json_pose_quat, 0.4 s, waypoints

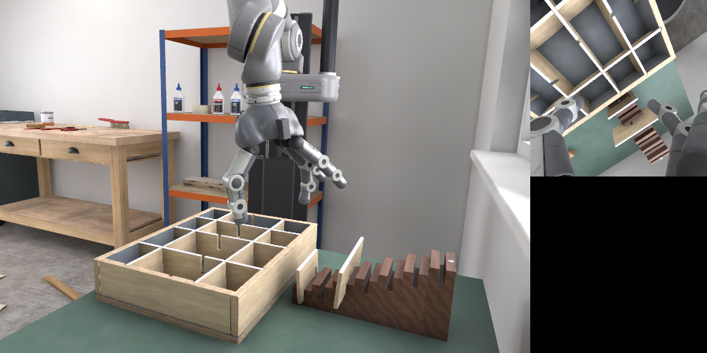R 666 48 157, -10 13 -99, -56 82 17, 107, tips 0 -70 176, 30 125 157, 0 60 178, -30 124 157. Camera 1328 100 332, -98 -11 -19, -11 99 3
{"arm": {"position": [0.666, 0.048, 0.157], "rotation": [0.027, 0.294, -0.952, -0.078], "gripper": 0.107, "thumb": [0.000, -0.070, 0.176], "index": [0.030, 0.125, 0.157], "middle": [0.000, 0.060, 0.178], "ring": [-0.030, 0.124, 0.157]}}

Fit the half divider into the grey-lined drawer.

{"arm": {"position": [0.681, 0.085, 0.158], "rotation": [0.015, 0.170, -0.981, -0.089], "gripper": 0.077, "thumb": [0.000, -0.057, 0.176], "middle": [0.000, 0.041, 0.178]}}
